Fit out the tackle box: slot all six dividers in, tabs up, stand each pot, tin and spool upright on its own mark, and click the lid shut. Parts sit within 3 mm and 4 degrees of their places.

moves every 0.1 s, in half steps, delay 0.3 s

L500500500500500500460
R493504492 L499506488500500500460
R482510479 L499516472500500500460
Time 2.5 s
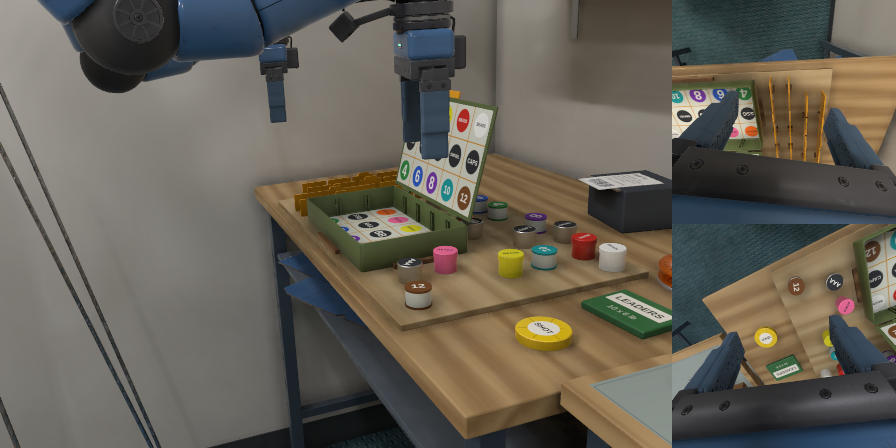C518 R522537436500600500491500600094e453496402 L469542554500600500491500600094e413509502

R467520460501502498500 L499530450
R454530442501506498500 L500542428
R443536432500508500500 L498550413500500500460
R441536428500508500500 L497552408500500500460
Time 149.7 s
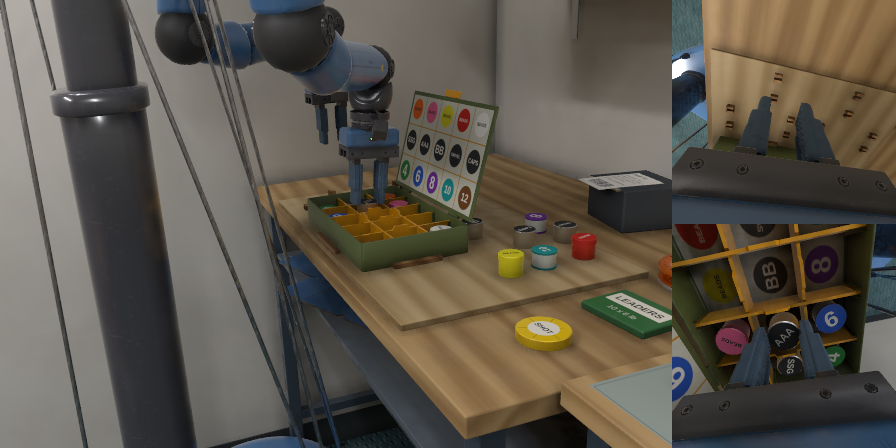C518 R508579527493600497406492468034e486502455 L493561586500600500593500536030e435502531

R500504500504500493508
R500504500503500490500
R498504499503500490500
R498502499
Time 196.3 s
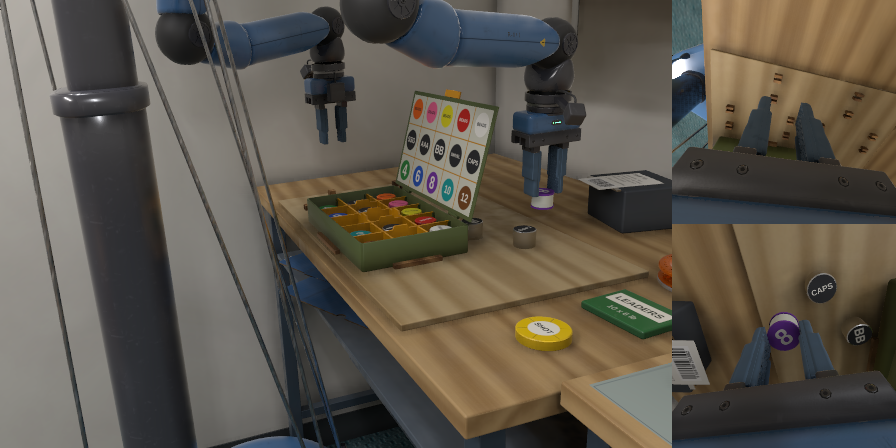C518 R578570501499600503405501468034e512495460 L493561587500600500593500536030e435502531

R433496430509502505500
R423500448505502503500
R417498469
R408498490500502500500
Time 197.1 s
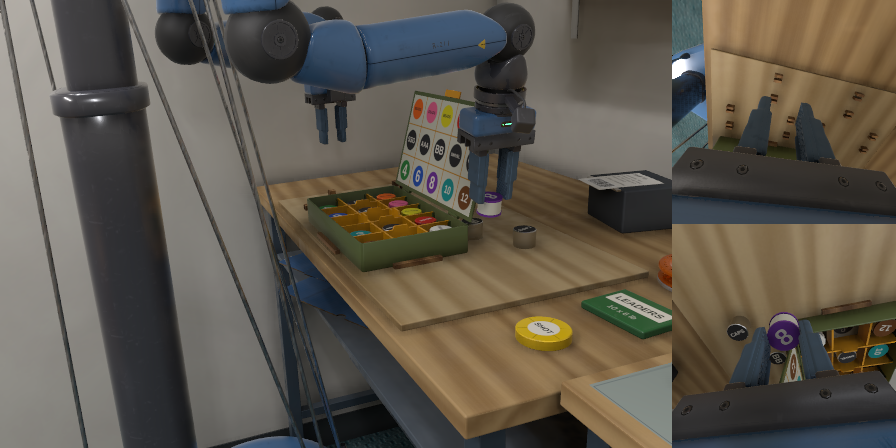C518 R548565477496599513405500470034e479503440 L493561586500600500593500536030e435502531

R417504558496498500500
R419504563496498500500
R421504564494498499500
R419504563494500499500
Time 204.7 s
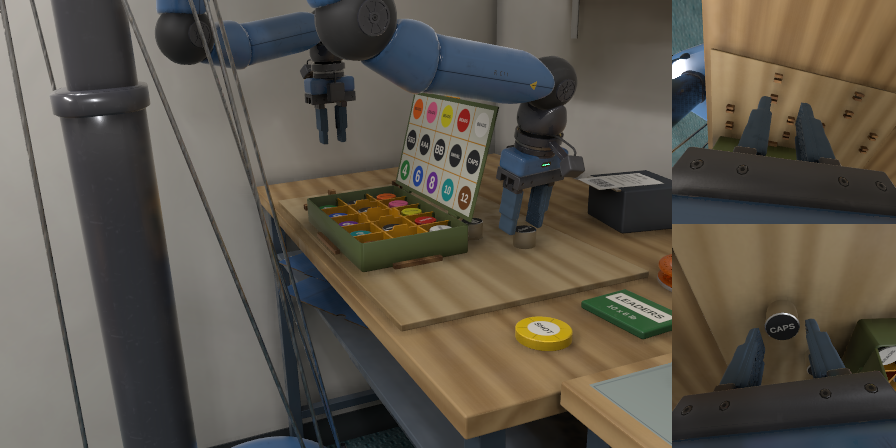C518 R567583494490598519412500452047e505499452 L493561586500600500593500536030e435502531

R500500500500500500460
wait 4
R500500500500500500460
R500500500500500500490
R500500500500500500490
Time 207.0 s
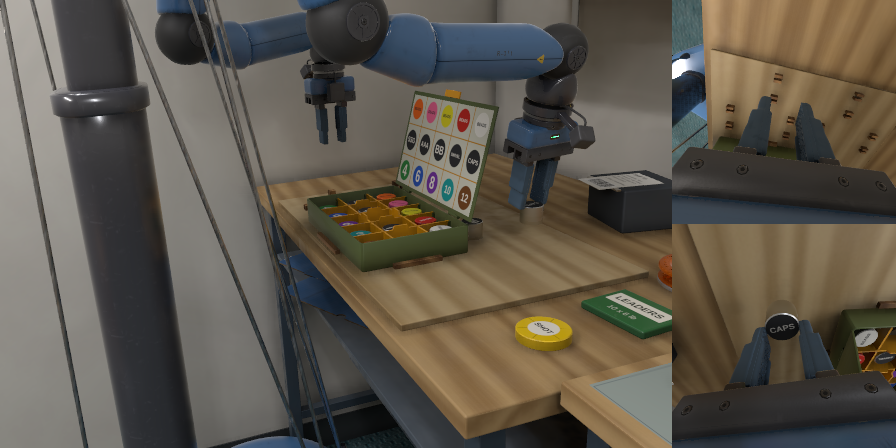C518 R568570489489597519411499454034e501500448 L493561586500600500593500536030e435502531

R407494478498510504500
R403496499498508504500
R404500519498506504500
R407500535496506503500
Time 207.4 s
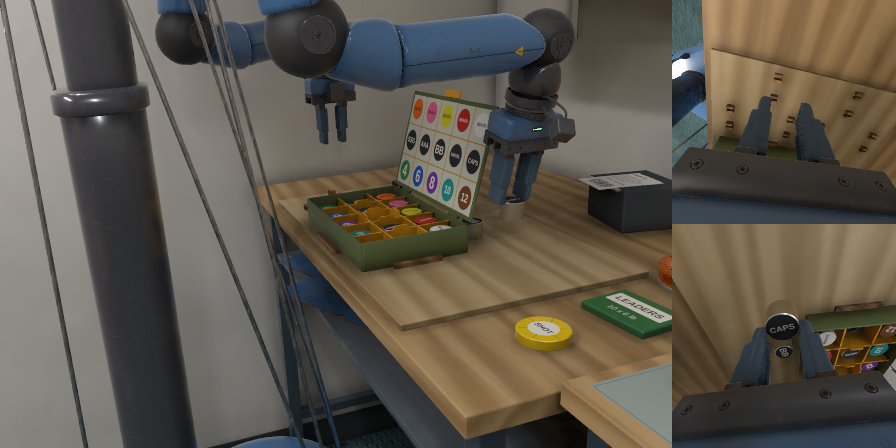C518 R558566480487597521409497458034e487503442 L493561586500600500593500536030e435502531

R411498544496506503500
R427500540496504503500
R444506534499504502500
R464520522
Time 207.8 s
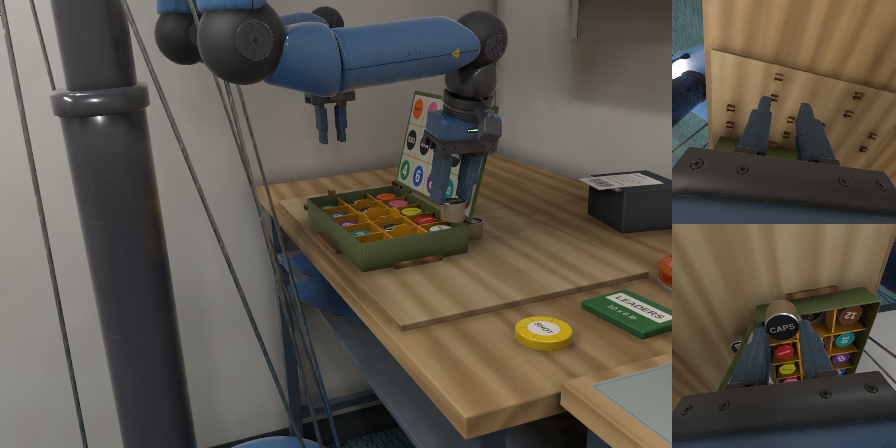C518 R537566481487597519407494464034e471503436 L493561586500600500593500536030e435502531

R481532510
R493536505
R499532502
R500518500
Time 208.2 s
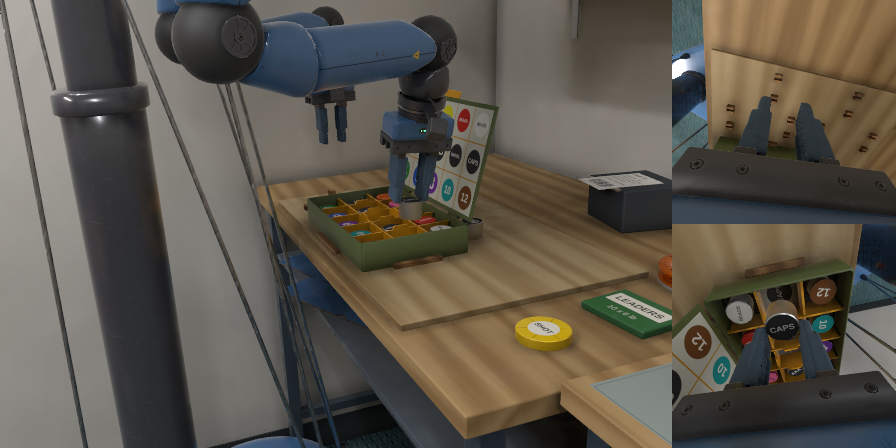C518 R522567489487598517406493467034e467502430 L493561586500600500593500536030e435502531

hold
hold
hold
R500514500
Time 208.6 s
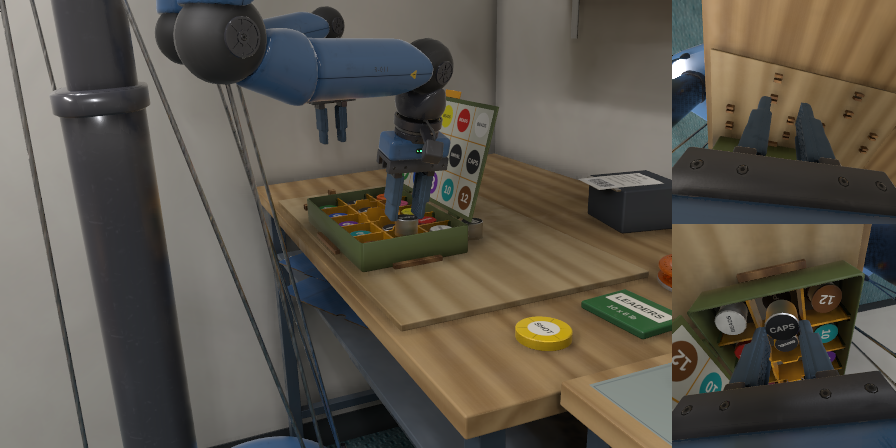C518 R521574490486597518406492467034e468502430 L493561586500600500593500536030e435502531

R500526500
R500524500
R501518498
R504510500
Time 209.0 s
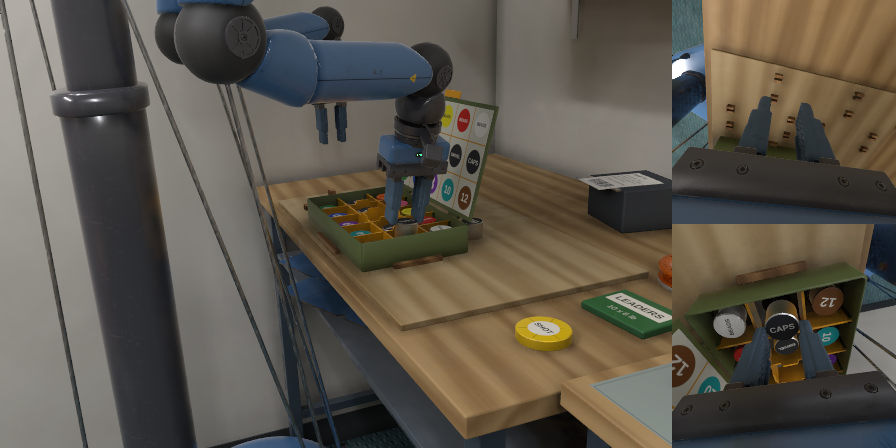C518 R520576490486597518406492467034e468502430 L493561586500600500593500536030e435502531

R505502503
R504502502499500497500
R500504500501500494509
R500504500503500490500
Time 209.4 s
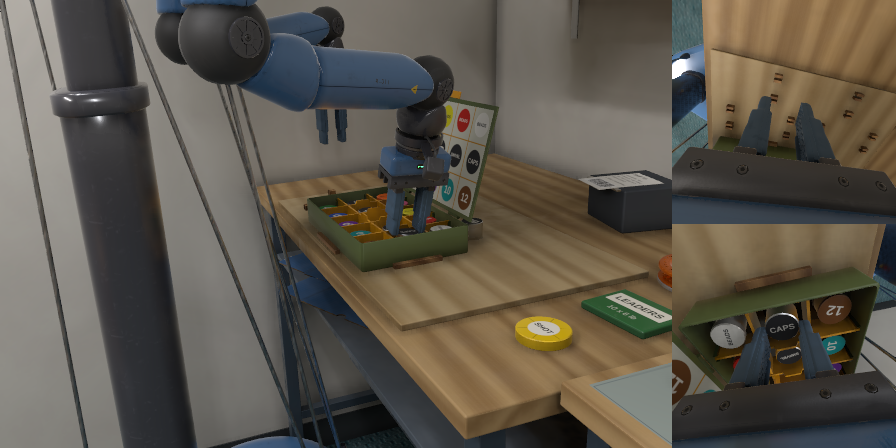C518 R521579490486597518406493467034e469502431 L493561586500600500593500536030e435502531

R498502499504500488500
hold
hold
hold
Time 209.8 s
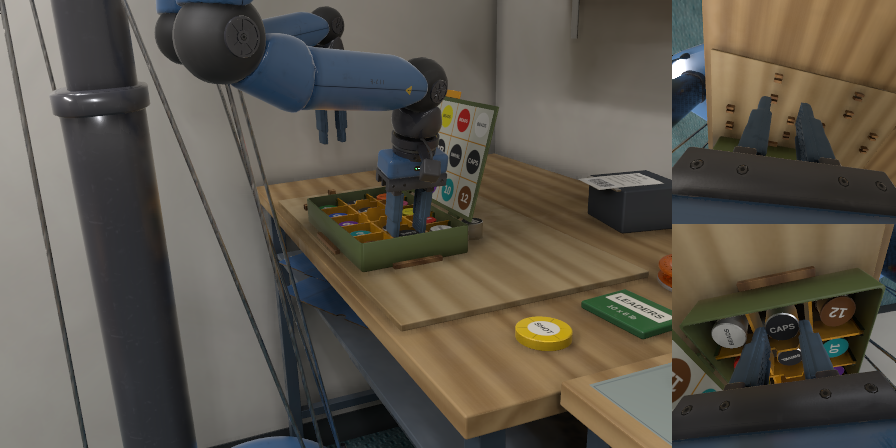C518 R521580490490598518406497467034e468502430 L493561586500600500593500536030e435502531

hold
hold
R500500500500500500510
R500500500500500500506
hold
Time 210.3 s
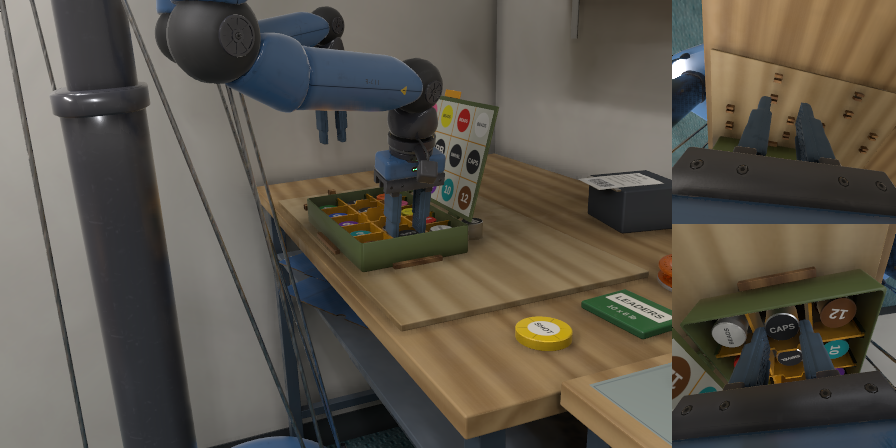C518 R521580490493598520405500467035e466501428 L493561586500600500593500536030e435502531

hold
hold
hold
hold
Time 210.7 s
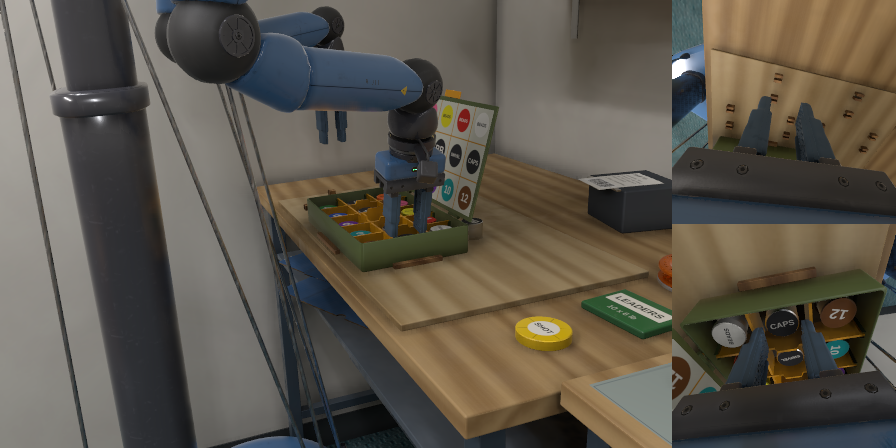C518 R521580490493598520405500467038e466501428 L493561586500600500593500536030e435502531

hold
R500500500500500500492
hold
hold
hold
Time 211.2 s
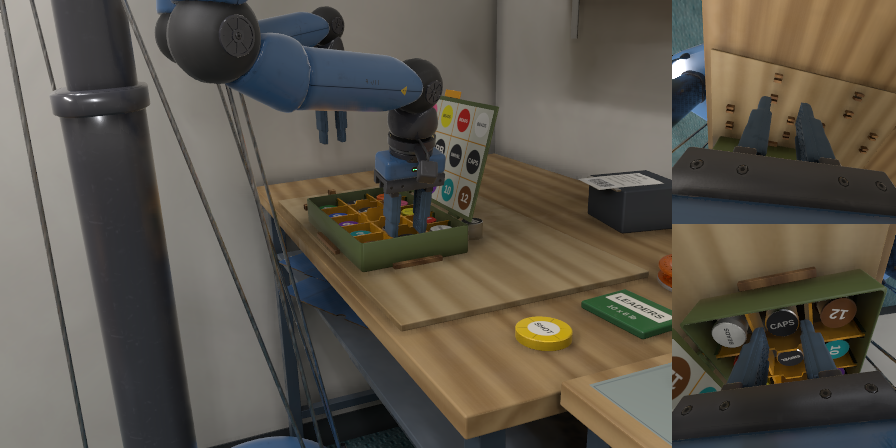C518 R521580490493598520405500467031e466501428 L493561586500600500593500536030e435502531

R500490500
R500472500
R504460497502498501500
R510462489502492501500
R522472480504482502500
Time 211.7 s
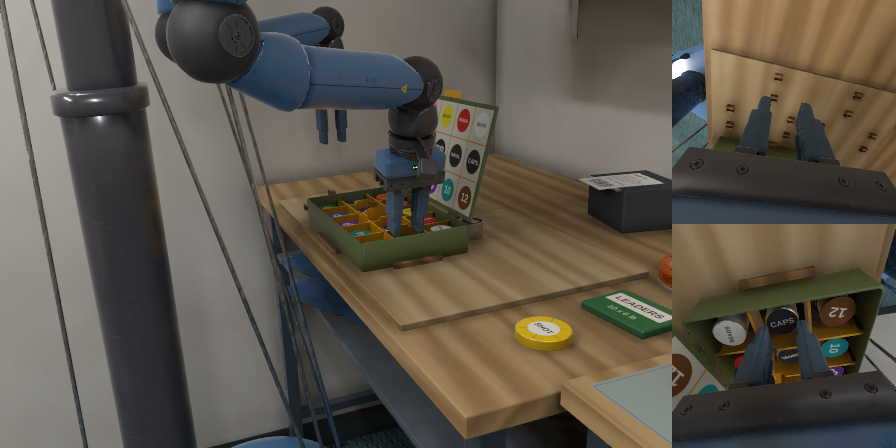C518 R521580490493598520405500467029e466501428 L493561586500600500593500536030e435502531

R537484472505472503500
R547492466507466504500
R549498463507464504500
R549502463506462506500
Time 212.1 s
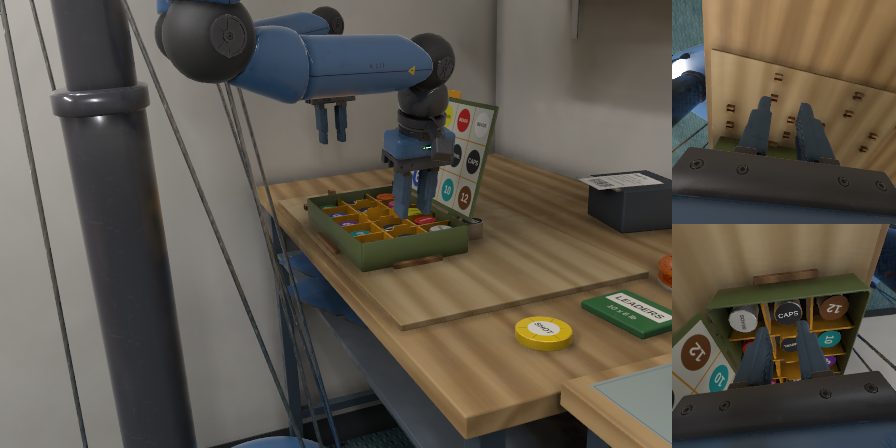C518 R524572487491597521408500461029e465501429 L493561586500600500593500536030e435502531

R550500465504462505500
R550498470504464505500
R546500477506464506500
R545500488505464507500
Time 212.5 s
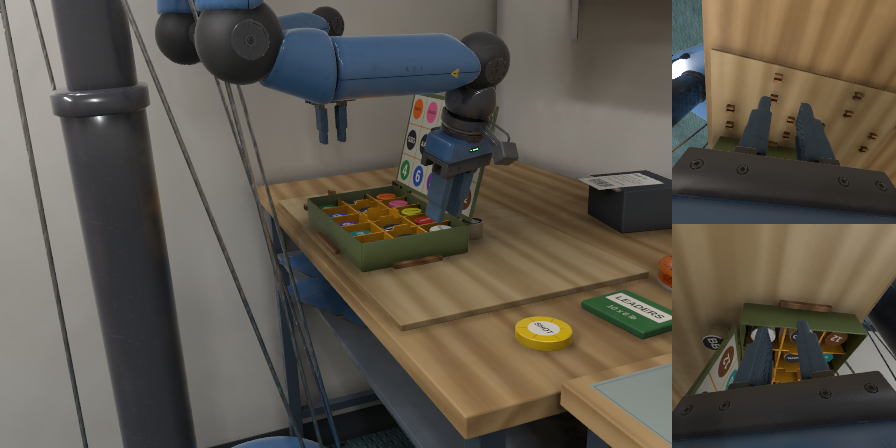C518 R536571479480595522424500435029e472503437 L493561586500600500593500536030e435502531

R544500498505464507500
R543502509505464507500
R541504517504464509500
R538502527502464508500
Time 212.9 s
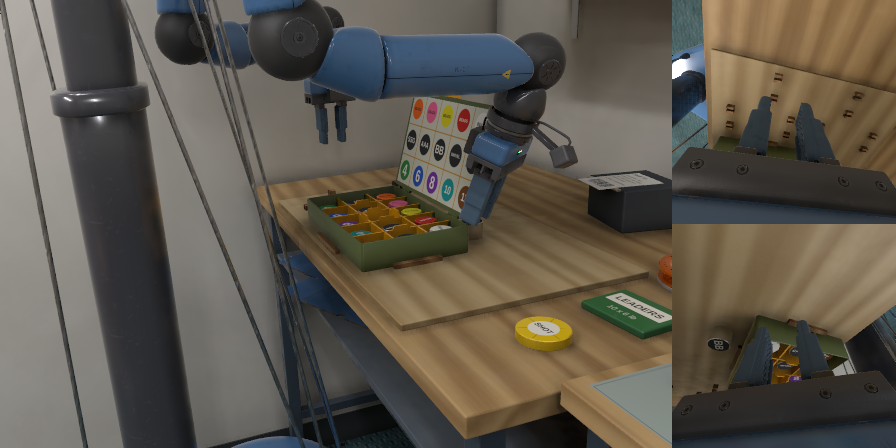C518 R546571475470593520445500417029e486503442 L493561586500600500593500536030e435502531

R534504534502464508500
R526504541502464508517
R519504549501464507500
R510502553501464507500
